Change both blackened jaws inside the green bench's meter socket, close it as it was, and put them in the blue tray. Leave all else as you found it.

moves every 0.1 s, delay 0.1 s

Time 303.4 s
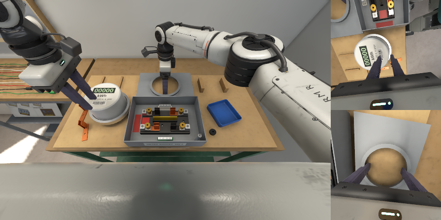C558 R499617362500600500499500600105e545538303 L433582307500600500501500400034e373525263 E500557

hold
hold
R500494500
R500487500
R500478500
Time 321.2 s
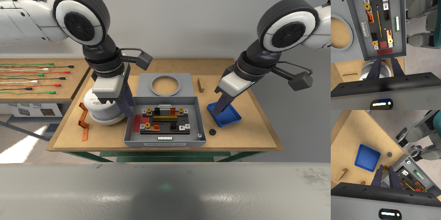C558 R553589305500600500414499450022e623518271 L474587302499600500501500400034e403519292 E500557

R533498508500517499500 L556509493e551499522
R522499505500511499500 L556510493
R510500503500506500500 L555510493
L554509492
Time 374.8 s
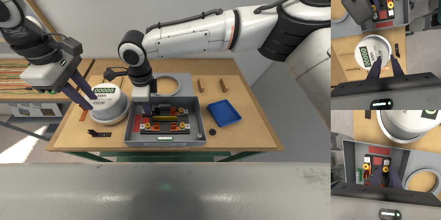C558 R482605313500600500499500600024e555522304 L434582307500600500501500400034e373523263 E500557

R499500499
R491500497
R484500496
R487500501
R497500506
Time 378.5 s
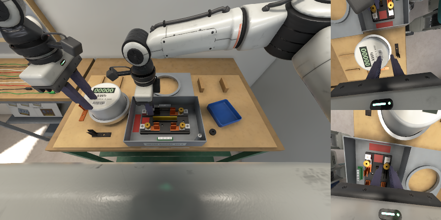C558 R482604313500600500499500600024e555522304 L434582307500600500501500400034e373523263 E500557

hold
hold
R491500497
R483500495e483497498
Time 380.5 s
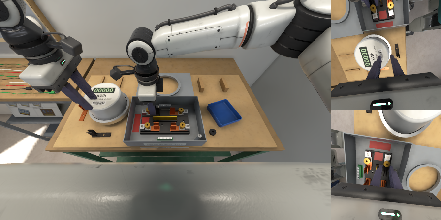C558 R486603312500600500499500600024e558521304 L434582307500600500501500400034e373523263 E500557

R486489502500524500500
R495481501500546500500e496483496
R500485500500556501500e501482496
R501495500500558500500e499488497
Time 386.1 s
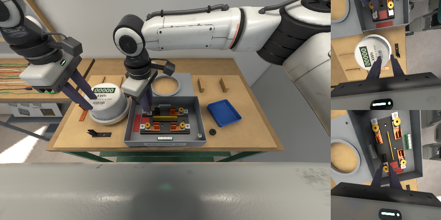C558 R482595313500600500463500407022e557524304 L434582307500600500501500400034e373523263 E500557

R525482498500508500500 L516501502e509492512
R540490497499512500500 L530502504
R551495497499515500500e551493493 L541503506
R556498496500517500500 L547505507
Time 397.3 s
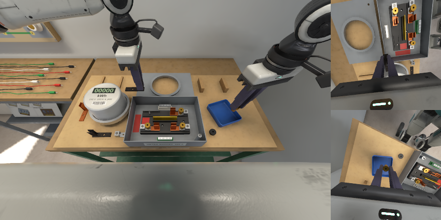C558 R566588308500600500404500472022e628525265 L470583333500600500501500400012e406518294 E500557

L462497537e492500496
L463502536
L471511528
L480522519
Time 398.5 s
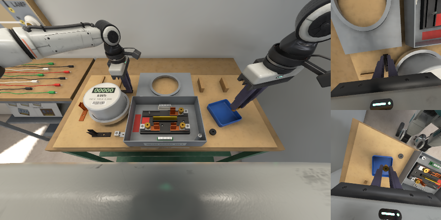C558 R566588308500600500404500472022e628525265 L452614350500600500501500400012e404533294 E500557

L500503500
hold
hold
hold
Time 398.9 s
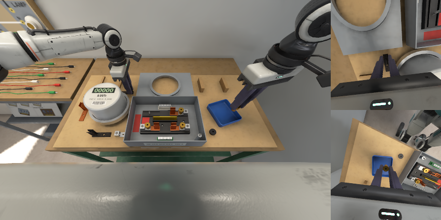C558 R566588308500600500404500472022e628525265 L452614350500600500502500400028e404533294 E500557

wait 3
L500495500
L500488500
L500479500
L499471499500498500500
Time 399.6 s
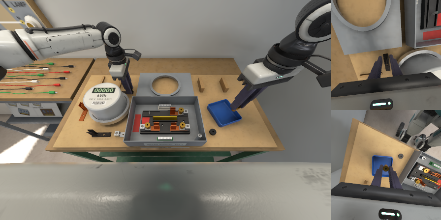C558 R566588308500600500404500472022e628525265 L452611350500600500501500400028e403531294 E500557

L498463499500494500500
L496459498500488500500e496480496
L492458496500481500500e493478493
L486462492500476500500e489480490
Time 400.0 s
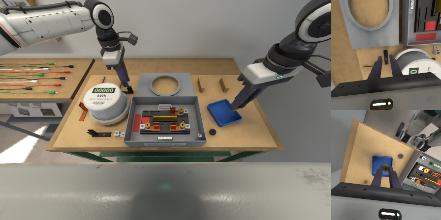C558 R566588308500600500404500472022e628525265 L451595349500600501515500401028e401524292 E500557

L476473486499474500500e480486484
R500499500 L466484482499473500500
L459493478500473500500
L456498476500473500500
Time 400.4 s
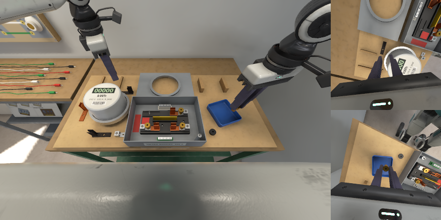C558 R566588308500600500404500472022e628525265 L439584343500600501552500415028e389520283 E500557

L454500476499473500500
L454501476499473500500
L455501476499473500500e473503465
L456502476499473500500
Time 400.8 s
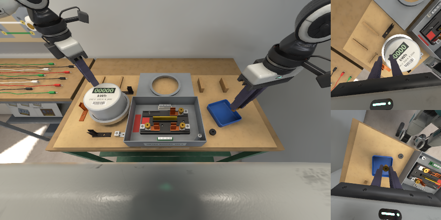C558 R566588308500600500404500472022e628525265 L419585332500600501582500443028e376522267 E500557

L462509479499473500500
L469520483499474501500
L479531489500475501500
L488537494500477500500
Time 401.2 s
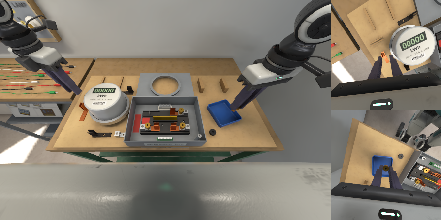C558 R566588308500600500404500472022e628525265 L403593323500600500599500484028e369527256 E500557

L494531497500484500500
L497521499500490500500
L499511499
L500504500
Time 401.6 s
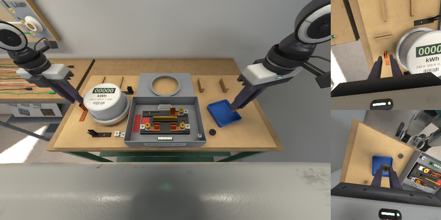C558 R566588308500600500404500472022e628525265 L402603322500600500600500501028e368530255 E500557

hold
hold
hold
L500503500
L499508500
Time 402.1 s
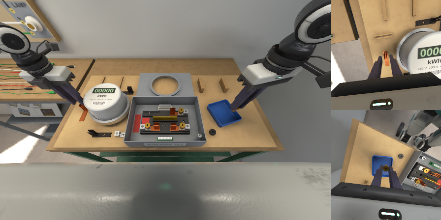C558 R566588308500600500404500472022e628525265 L402604322500600500600500501028e368530255 E500557

L499515500
L499520500
L500520500
L500518500e502501504
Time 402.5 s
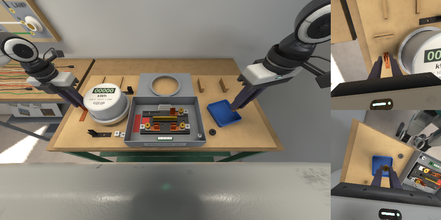C558 R566588308500600500404500472022e628525265 L401611322500600500600500501028e369532255 E500557

L500512501500499500500
L500506501
L500502500500500500500
hold
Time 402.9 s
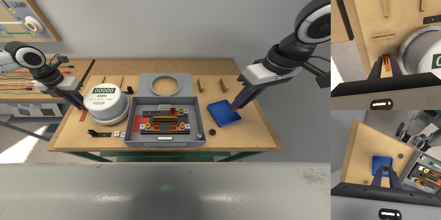C558 R566588308500600500404500472022e628525265 L401615323500600500600500502028e369532256 E500557

hold
L500500500500500500472
hold
hold
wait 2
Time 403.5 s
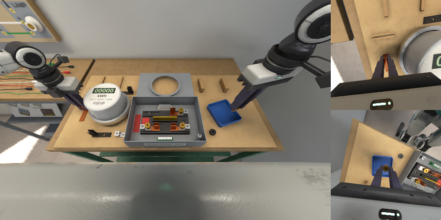C558 R566588308500600500404500472022e628525265 L401615323500600500600500502012e369532256 E500557

hold
L500494500
L500487500
L500476500
L500468500
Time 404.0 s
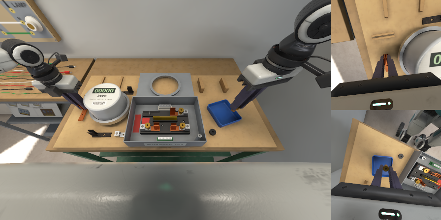C558 R566588308500600500404500472022e628525265 L401611323500600500600500502012e369531255 E500557

L501463500
L501462499
L500462500
L502463500500501500500
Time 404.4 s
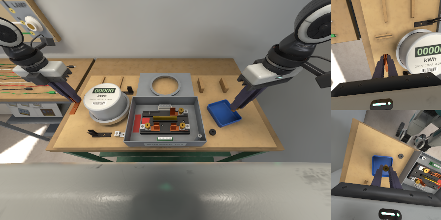C558 R566588308500600500404500472022e628525265 L401593322500600500600500502012e369528255 E500557

L511469499499505500500e504486505
L522477498499511501500e506488510
L536487496500518501500e508491514
L549495494500524500500
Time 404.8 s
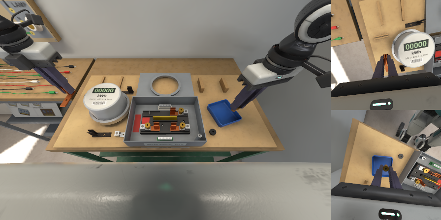C558 R566588308500600500404500472022e628525265 L408582322499600500599501490012e371523259 E500557

L555498494500526499500
L556500494500527499500
L556500493500528499500e521491528
L556500493500528500500e525490530
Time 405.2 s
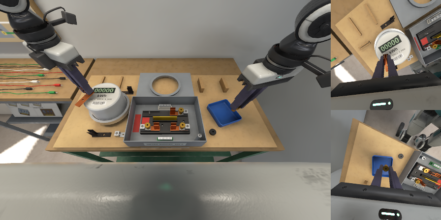C558 R566588308500600500404500472022e628525265 L435582319499600500585501447012e378519270 E500557

L556500494500527500500e529490531
L556500494499527499500
L556500494499527499500
L556502494500527499500
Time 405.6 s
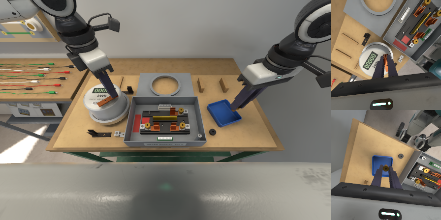C558 R566588308500600500404500472022e628525265 L456582317499600500560500420012e392516284 E500557

L554508494500527499500e539498526
L552515494500527499500
L547523494500526499500
L541529496501524499500
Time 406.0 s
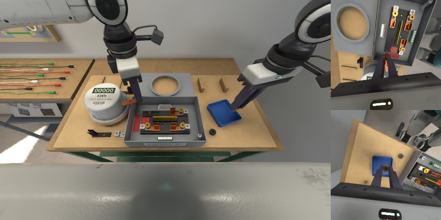C558 R566588308500600500404500472022e628525265 L480587314499600499523499403012e410518295 E500557

L528531497501517500500
L516528498500509500500
L506520499500503499500
L501511500
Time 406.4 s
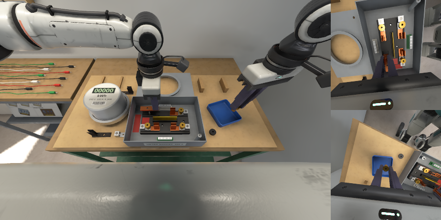C558 R566588308500600500404500472022e628525265 L490599313499600500502500400012e417524299 E500557

L500505500
L500502501500500500500
hold
hold
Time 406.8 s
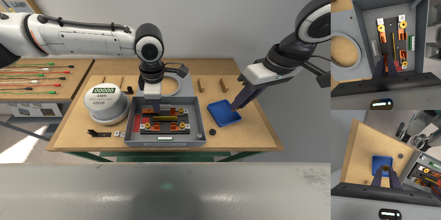C558 R566588308500600500404500472022e628525265 L491602314500600500502500400012e417525299 E500557

hold
L500501500
L500503500
L500506500e500499500
L500508500
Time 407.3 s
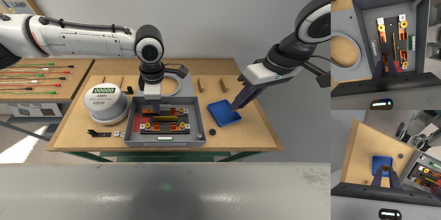C558 R566588308500600500404500472022e628525265 L491603314500600500502500400012e417525299 E500557

L500506500
L500504500
hold
hold
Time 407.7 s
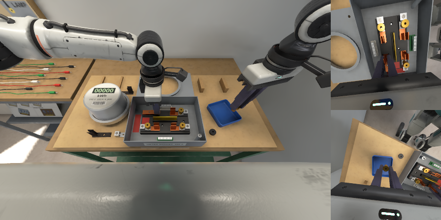C558 R566588308500600500404500472022e628525265 L491605314500600500502500400012e418526300 E500557

hold
L500501500
L500503500
L500506500
L500508500
L500507500
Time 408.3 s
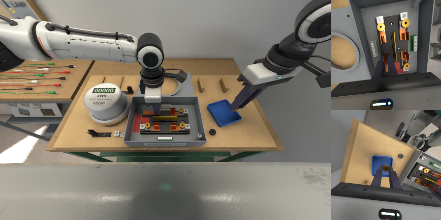C558 R566588308500600500404500472022e628525265 L491607314500600500502500400012e418527300 E500557

L500505500500500500516
hold
hold
hold
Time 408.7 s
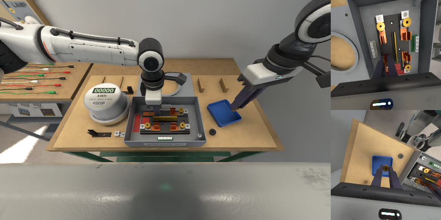C558 R566588308500600500404500472022e628525265 L491609314500600500502500400012e418528300 E500557

hold
hold
hold
hold
L500494500
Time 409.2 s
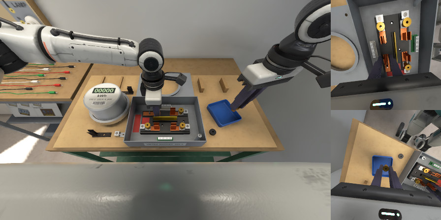C558 R566588308500600500404500472022e628525265 L491609314500600500502500400028e418528300 E500557

L500487499
L499479499
L496473498500500500506
L486475493
